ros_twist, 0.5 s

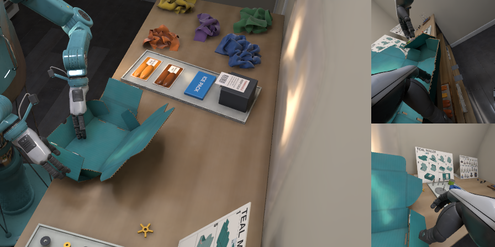R 466 -180 985, 33 38 -86, 75 -66 0, 60, tips 15 9 124, 21 84 125, 4 84 125. L 381 57 881, -2 5 -100, -52 85 5, 96, tips 15 13 123, 21 -106 124, 4 -107 125. Base. Camera 960 -745 1883, -17 67 -72, 95 31 7

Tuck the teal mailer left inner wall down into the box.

right_twist: {linear: {x: -0.030, y: 0.023, z: 0.065}, angular: {x: -0.18, y: 0.13, z: 0.25}}
right_gripper: {position: 0.070}
right_thumb: {thumb_x: 0.000, thumb_y: -0.007, thumb_z: 0.000}
right_index: {index_x: 0.000, index_y: 0.010, index_z: 0.000}
right_middle: {middle_x: 0.000, middle_y: 0.009, middle_z: 0.000}
left_twist: {linear: {x: -0.006, y: 0.004, z: 0.096}, angular: {x: -0.11, y: 0.10, z: 0.63}}
left_gripper: {position: 0.096}
left_thumb: {thumb_x: 0.000, thumb_y: 0.000, thumb_z: 0.000}
left_index: {index_x: 0.000, index_y: 0.000, index_z: 0.000}
left_middle: {middle_x: 0.000, middle_y: 0.000, middle_z: 0.000}
cmd_vel: {linear: {x: 0.000, y: 0.000}, angular: {z: 0.000}}
